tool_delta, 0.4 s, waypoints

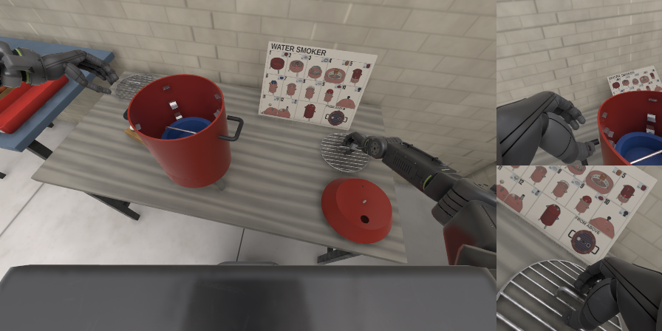R 404 666 484, -18 98 12, 18 -9 98, 35, tips 13 15 105, 18 63 106, 4 63 105, -11 64 103, -23 65 92. L -340 314 422, 57 82 7, -17 20 -96, 28, tips 13 -19 105, 18 -60 106, 3 -59 105, -11 -60 102, -23 -62 92. Base. Head 0 59. Camera 697, 0 86 51, 100 0 0

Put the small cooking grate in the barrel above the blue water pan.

R500500500500500500487t500508500i500493500m500494500r500493500l500495500 L500500500500500500499t500500500i500500500l500500500 B500500500 E499500
